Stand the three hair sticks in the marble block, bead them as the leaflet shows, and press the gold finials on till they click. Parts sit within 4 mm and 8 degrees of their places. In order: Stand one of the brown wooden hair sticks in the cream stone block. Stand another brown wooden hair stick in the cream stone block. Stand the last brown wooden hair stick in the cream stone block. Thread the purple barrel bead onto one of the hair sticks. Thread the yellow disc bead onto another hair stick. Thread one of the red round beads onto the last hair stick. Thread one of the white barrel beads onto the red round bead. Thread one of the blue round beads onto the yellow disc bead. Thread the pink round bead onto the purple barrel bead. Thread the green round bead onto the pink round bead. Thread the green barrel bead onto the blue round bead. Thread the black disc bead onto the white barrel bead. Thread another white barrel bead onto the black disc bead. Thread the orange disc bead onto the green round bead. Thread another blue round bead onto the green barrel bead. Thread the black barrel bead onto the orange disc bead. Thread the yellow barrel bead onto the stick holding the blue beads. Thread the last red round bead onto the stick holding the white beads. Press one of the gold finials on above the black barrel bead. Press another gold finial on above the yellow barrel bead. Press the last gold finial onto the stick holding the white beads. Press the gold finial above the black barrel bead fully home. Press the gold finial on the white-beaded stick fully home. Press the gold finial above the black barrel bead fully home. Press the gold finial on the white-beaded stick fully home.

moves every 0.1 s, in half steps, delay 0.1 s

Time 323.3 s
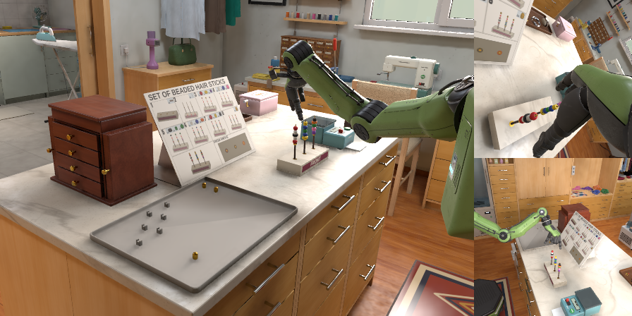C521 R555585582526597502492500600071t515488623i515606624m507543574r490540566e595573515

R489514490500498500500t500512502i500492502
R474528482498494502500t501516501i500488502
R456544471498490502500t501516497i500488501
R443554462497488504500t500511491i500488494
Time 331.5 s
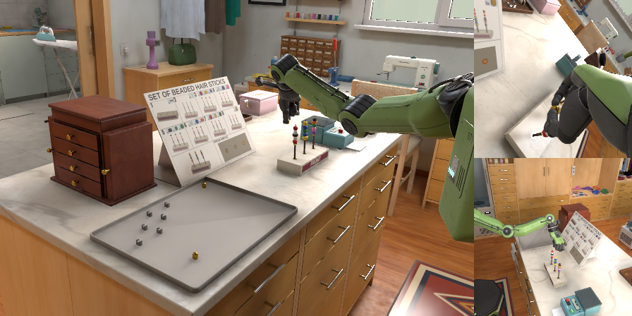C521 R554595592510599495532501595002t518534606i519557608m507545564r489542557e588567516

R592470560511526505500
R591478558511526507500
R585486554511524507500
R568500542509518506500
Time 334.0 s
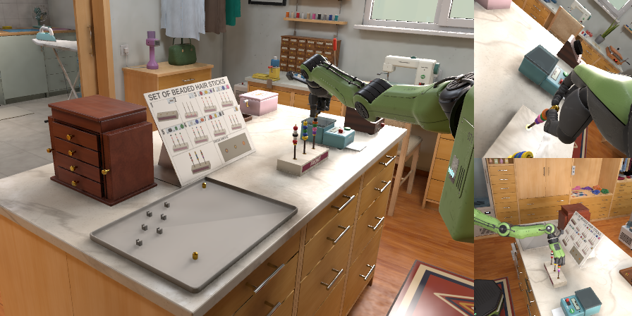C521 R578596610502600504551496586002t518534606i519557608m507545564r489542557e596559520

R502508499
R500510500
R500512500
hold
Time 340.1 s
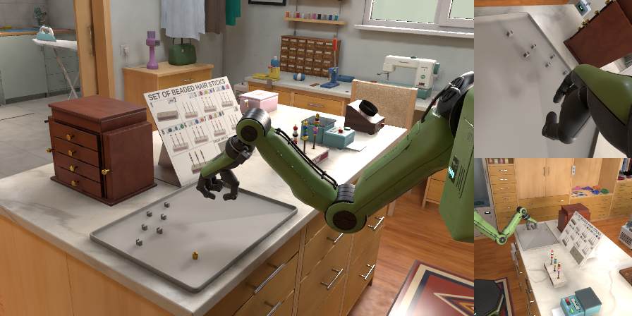C521 R495618480514599508405511531010t518530606i518565608m507543574r490540566e569612461

R463522392488474514500
R465528394488474514500
R467532401490476514500
R473534419493480511500
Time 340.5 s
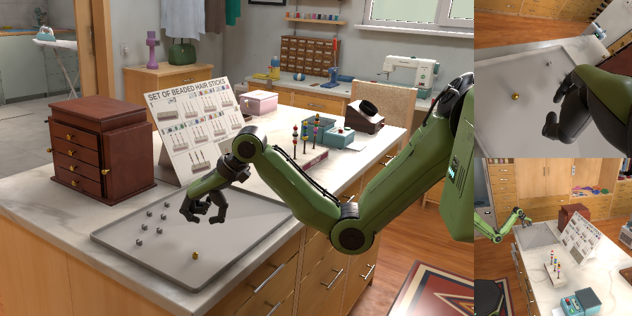C521 R488623458504600502401504512010t518530606i518565608m507543574r490540566e569615445

R482534442496484507500
R488524466499490506500
R496514484
hold
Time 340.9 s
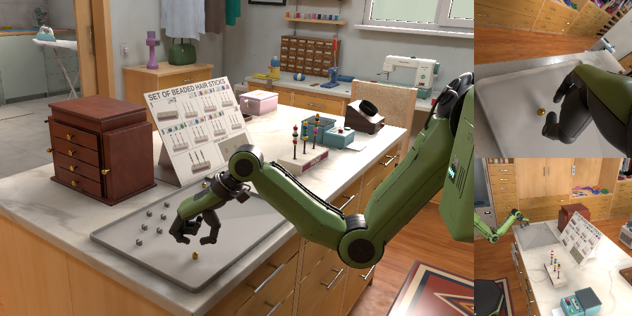C521 R485628450500600500400500504010t518530606i518565608m507543574r490540566e571616439

hold
hold
R501516496
R500530492500498500500
R500538492
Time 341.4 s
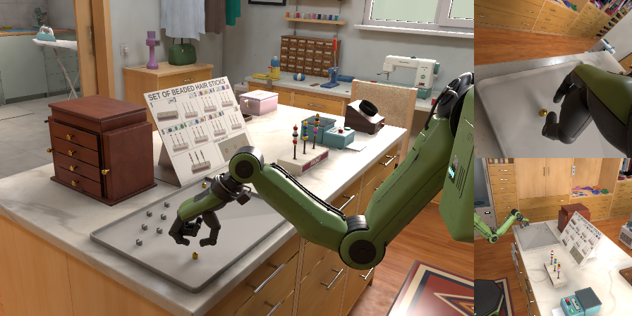C521 R485630449500600500400500504010t518530606i518565608m507543574r490540566e572617438

R501534496
R500522498
hold
hold
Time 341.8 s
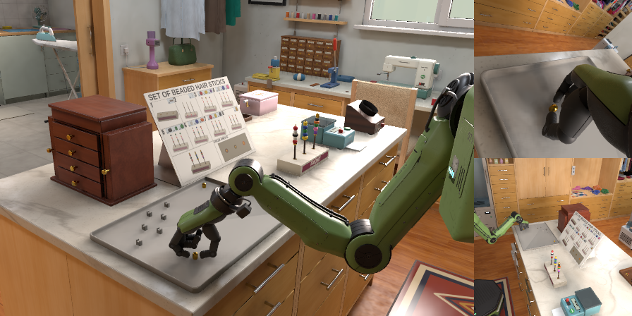C521 R485635448500600500400500503010t518530606i518565608m507543574r490540566e574618437

hold
Rt500505500i501495500
hold
Ri501495500
Ri500495500
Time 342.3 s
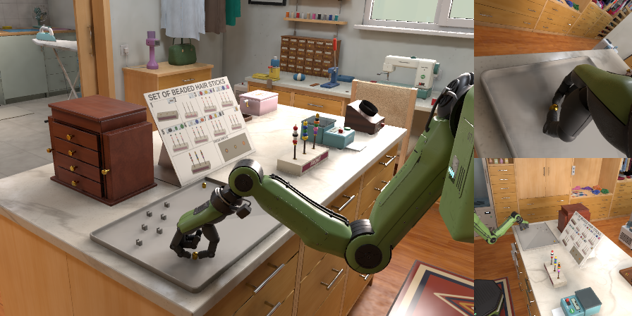C521 R485635448500600500400500503003t518534606i519560608m507543574r490540566e574618437

Ri500495500
Rt500498499i500499499
Rt500501498i500498498m500500498r500500498
R500504500t500502498m500500497r500500497
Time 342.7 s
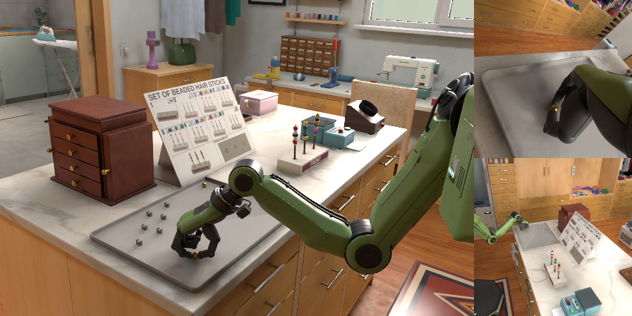C521 R485635448500600500400500503003t518533606i518558608m507543573r490540566e574618437

R500492500t500504499i500497499m500500497
R500472500m500500497r500500497
R502452515499506498500i501496499m500500497r500500497
R511442540497518495500m500500497
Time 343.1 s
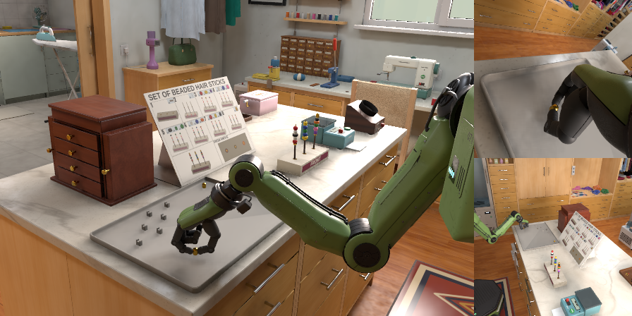C521 R485630449500600500400500504001t518534606i518557608m507544569r490540561e572617438

R520448569500526494500t501504499i501496498m500500497r500500497
R529460590504530491500m500500497
R534472601507532489500
R536478604509532490500t500504498m500501498r500501499
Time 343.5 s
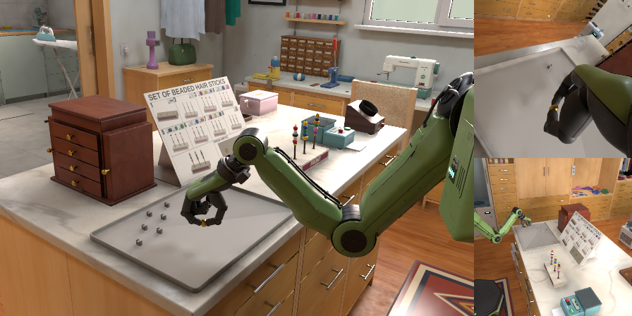C521 R491620466506600501403506525001t518534606i519557608m507544566r490540559e570614451

R536480604509532490500
R538482604511532490500
R542484603511532490500r500501499
R542484603511532490500
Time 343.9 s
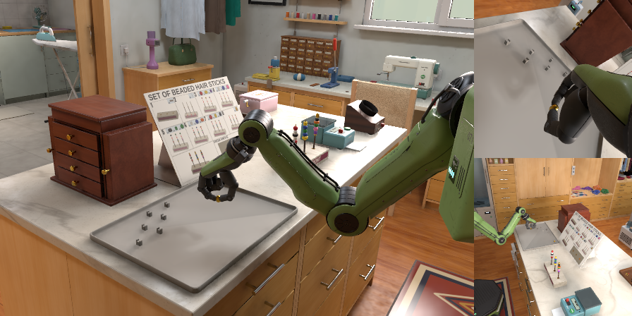C521 R499616488513599505412509547001t518534606i519557608m507545565r490542558e572611467

R542482603510532492500
R544480604510534492500
R547482602510534492500
R549480601510536494500
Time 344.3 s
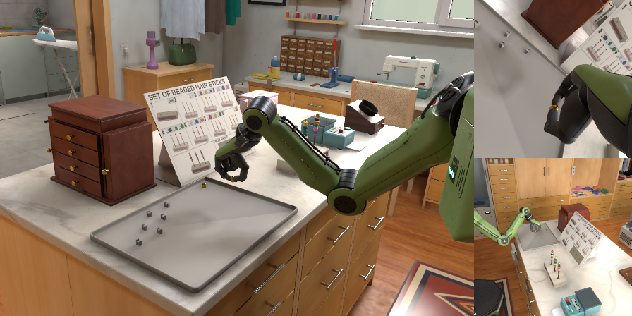C521 R508612509520598508427510568001t518534606i519557608m507545565r490542557e575605482

R551480599511536497500
R551478599511536497500
R552478598509536496500
R552478596509538498500
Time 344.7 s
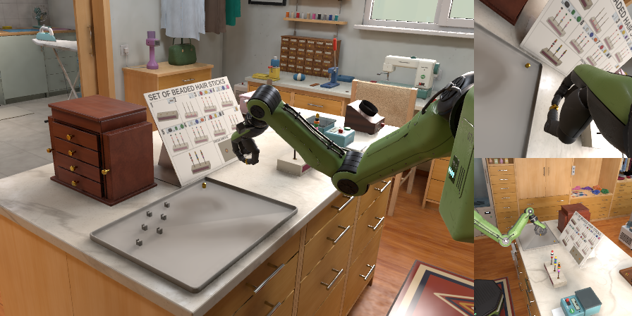C521 R518607530525596508448507585001t518534606i519557608m507545565r490542557e581598494

R555478592510538500500
R556476590510538500500
R557476586508538500500
R556476582508538502500
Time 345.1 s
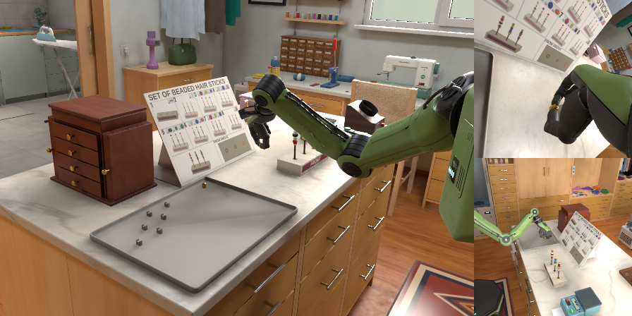C521 R529602549527596506473501596001t518534606i519557608m507545565r490542557e586590503

R557476576507538504500
R558476572507538504500
R559476570507536504500
R560476566507536506500
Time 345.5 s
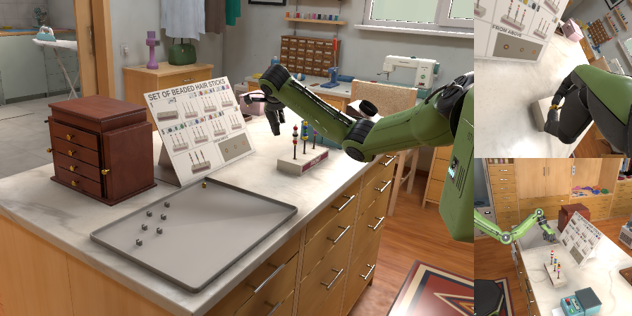C521 R541596565525597503501496600001t518534606i519557608m507545565r490542557e590582510

R559478562506538508500
R559478560508538508500
R560480558508536510500
R558480556508536510500
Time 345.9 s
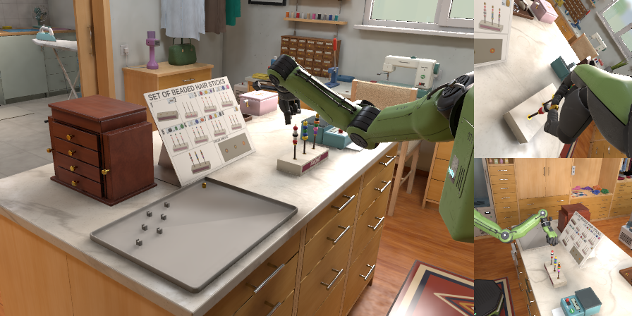C521 R552592578520598502528493596001t518534606i519557608m507545565r490542557e593575515

R557486553507536512500
R555490551507536512500
R550496546507534514500
R546502540507532514500
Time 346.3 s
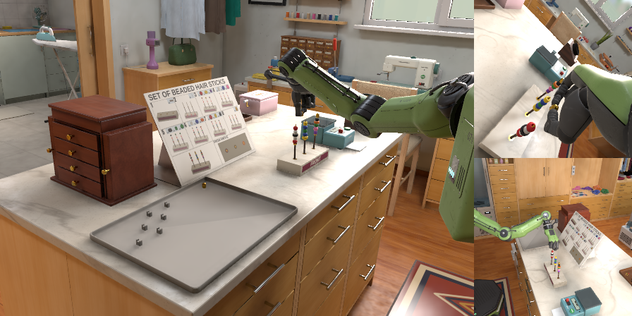C521 R563589589510599502552493585001t518534606i519557608m507545565r490542557e595568517

R535510532505528512500
R523514522504520509500
R512512511503512505500
R505508503501506502500
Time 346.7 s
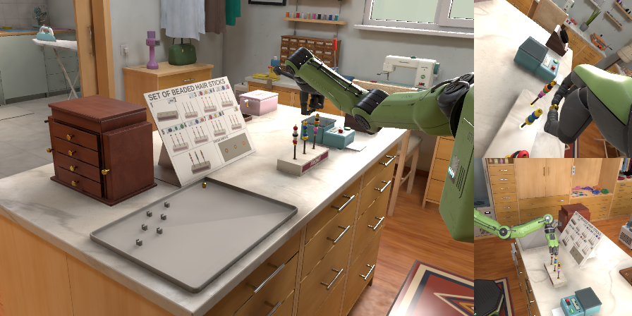C521 R568591594504600503565495576001t518534606i519557608m507545565r490542557e596566518

hold
hold
Rt501503499i500495498
R496506501500496500500
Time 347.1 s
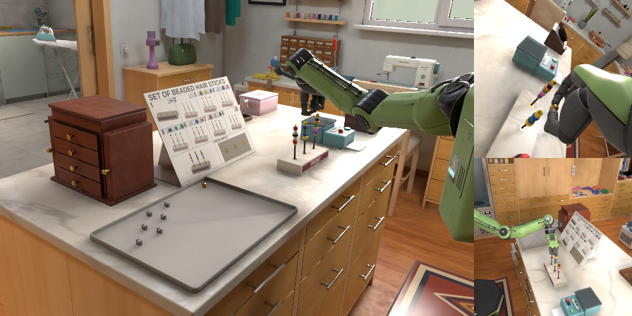C521 R569591595503600503566495575001t518534606i519557608m507545565r490542557e596566518

R486512505500490500500
R486516507500490500500
R491518504
R498516500
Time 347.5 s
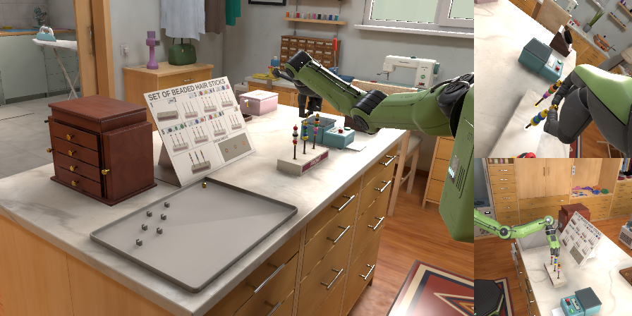C521 R566594596503600504562495578002t518534606i518557608m507545564r490542557e595567518

R500516498500502500500
R502514499
hold
hold
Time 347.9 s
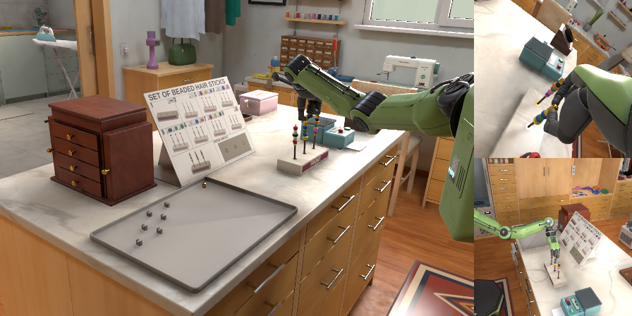C521 R566596596503600503563495578002t518534606i518557608m507545564r490542557e595568518

hold
hold
hold
hold
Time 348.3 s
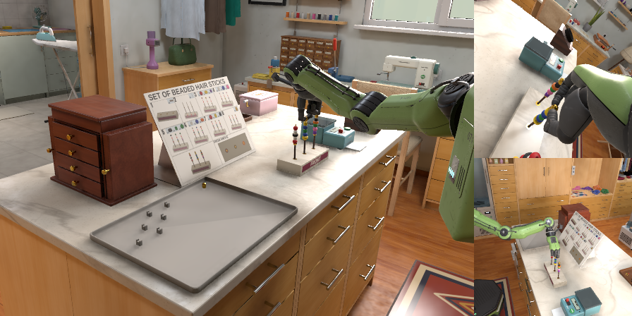C521 R566596596503600503563495578002t518534606i518557608m507545564r490542557e595568518

hold
hold
hold
R504502499500502500500
R508504500500504500500
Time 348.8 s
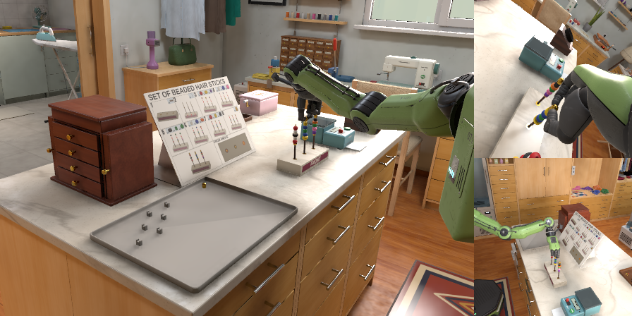C521 R567596596503600503563495578002t518534606i518557608m507545564r490542557e595568518

R510504500500506500500
R508504500
R506506500500502500500
R502508499500502500500
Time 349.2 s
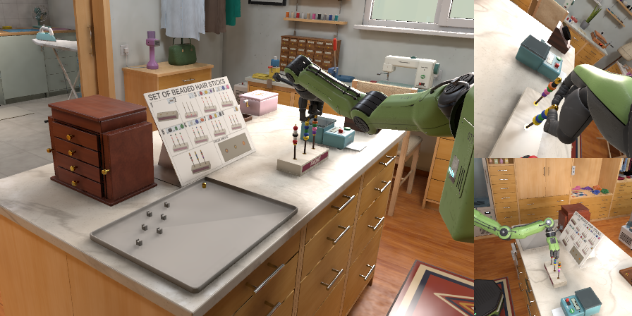C521 R568597596503600503565495576001t518534606i518557608m507545564r490542557e595567518

R500510500
R500512500
hold
hold
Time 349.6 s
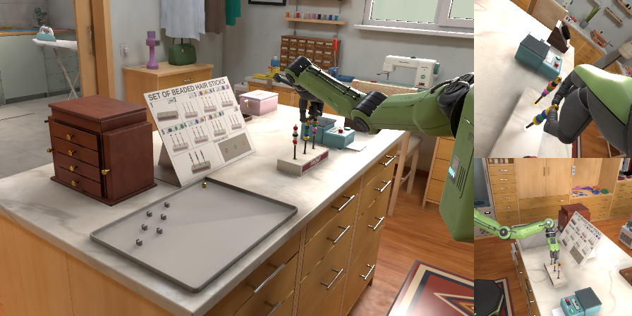C521 R568597596503600504566495575001t518534606i518557608m507545564r490542557e595568518

hold
R500506500
R502504500
R503504503
R506504501500502500500
hold
R502504500
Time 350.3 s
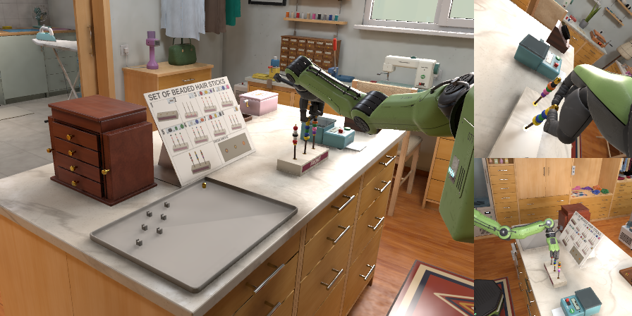C521 R569597596503600503566495575001t518534606i518557608m507545564r490542557e595567518

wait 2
Rt500501500i501498499
Rt500500499i500499500
Rt500498500i500501500
Rt500497501i499502500
Rt500498501i500502500
Rt500499500
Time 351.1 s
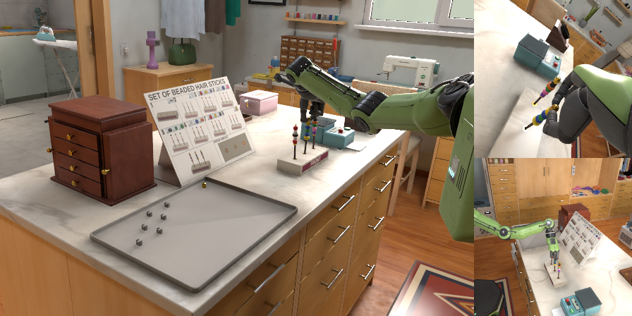C521 R569597596503600503566495575005t518531607i518559608m507545564r490542557e595567518

Rt500501500i500502500m500499502r500499502
Rm500499505r500499505
Rm500500506r500498506
Rm500500506r500499505
Rm500500505r500499504
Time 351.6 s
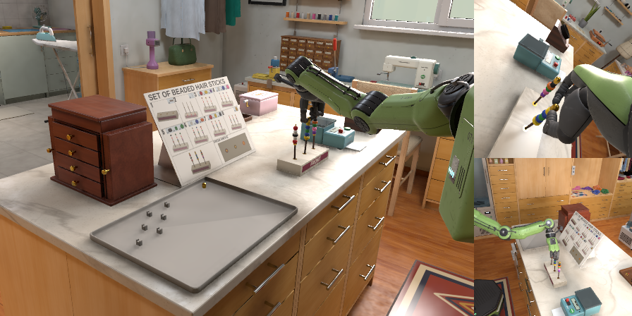C521 R569597596503600503566495575005t518532607i518561608m507544570r490540563e595567518

Rt499497500i499504500
hold
hold
Rt500499500
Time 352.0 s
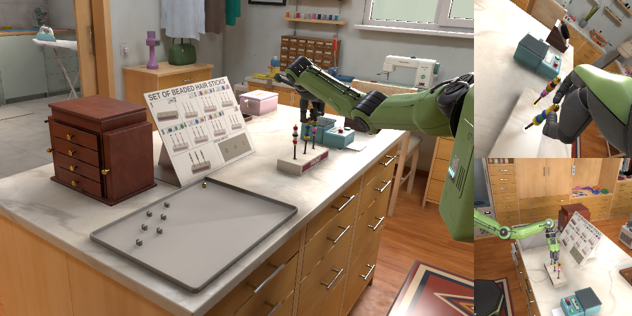C521 R569597596503600503566495575009t517530607i517564608m507544574r490540566e595567518

R500490498500498500500
R500470498500496500500
R485464492502490500500
R455480483504482501500
